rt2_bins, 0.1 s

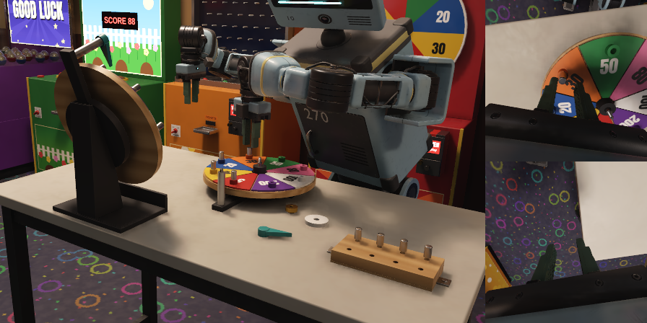R 302 -445 1005, 0 0 -100, 94 33 0, 34. L 356 -83 941, 0 -1 -100, 5 100 -1, 28. Base. Camera 1312 956 1304, -64 -71 -29, -75 66 3

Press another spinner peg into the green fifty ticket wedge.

0 128 128 128 128 128 128 177 134 146 129 128 128 120 186 128 128 128
